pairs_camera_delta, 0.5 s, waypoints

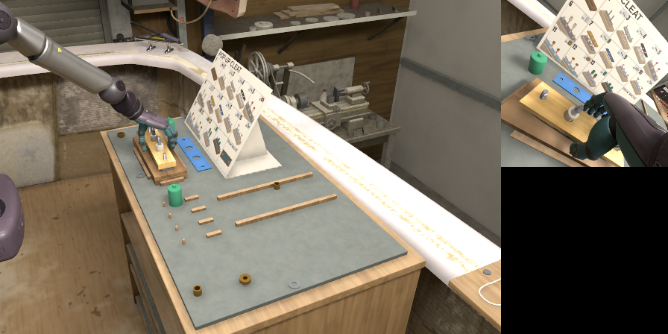R -295 -69 1502, 0 86 51, 91 -21 35, 67, tips 15 6 124, 21 88 126, 4 88 126, -12 88 122, -27 87 109. Base. Camera 792, 0 -85 -52

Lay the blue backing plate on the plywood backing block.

position x=+2 y=-31 z=-17 rotation rx=+0.3 ry=-1.1 rz=-1.0 grip=-1 thumb thumb_x=+0 thumb_y=+1 thumb_z=+0 index index_x=+0 index_y=-1 index_z=+0 middle middle_x=+0 middle_y=+1 middle_z=+0 ring ring_x=-1 ring_y=+0 ring_z=+0 little little_x=+0 little_y=+3 little_z=+0 | base forward=+0 left=+0 turn_left=+0.0
